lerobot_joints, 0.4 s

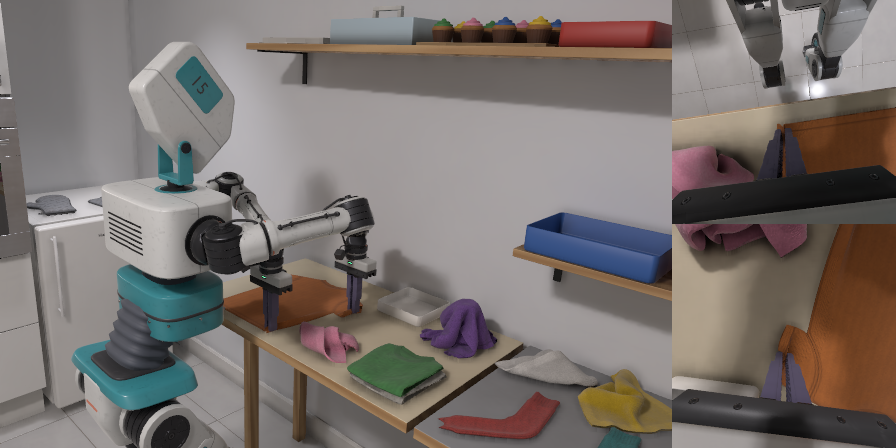R joints 102 23 -122 74 -71 68 -136, 554 -170 795, 1 -1 -100, 0 100 -1, 7. L joints 94 -7 -104 101 91 -75 107, 290 -98 794, 1 0 -100, 0 100 0, 6. Torso joints 288. Base. Camera -621 -1211 1514, 69 67 -28, 70 -71 4
{"right_j1.pos": 101.5, "right_j2.pos": 23.4, "right_j3.pos": -121.7, "right_j4.pos": 73.8, "right_j5.pos": -71.5, "right_j6.pos": 67.8, "right_j7.pos": -136.2, "right_grip.pos": 6, "left_j1.pos": 93.9, "left_j2.pos": -6.5, "left_j3.pos": -103.8, "left_j4.pos": 101.1, "left_j5.pos": 90.9, "left_j6.pos": -75.2, "left_j7.pos": 107.1, "left_grip.pos": 5, "t1.pos": 288.0, "forward.pos": 0.0, "left.pos": 0.0, "turn_left.pos": 0.0}

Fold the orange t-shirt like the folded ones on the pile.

{"right_j1.pos": 101.1, "right_j2.pos": 22.8, "right_j3.pos": -121.5, "right_j4.pos": 73.4, "right_j5.pos": -71.4, "right_j6.pos": 67.7, "right_j7.pos": -135.8, "right_grip.pos": 1, "left_j1.pos": 93.8, "left_j2.pos": -5.8, "left_j3.pos": -104.2, "left_j4.pos": 101.9, "left_j5.pos": 90.5, "left_j6.pos": -74.9, "left_j7.pos": 107.3, "left_grip.pos": 6, "t1.pos": 287.6, "forward.pos": -0.1, "left.pos": 0.0, "turn_left.pos": 0.0}
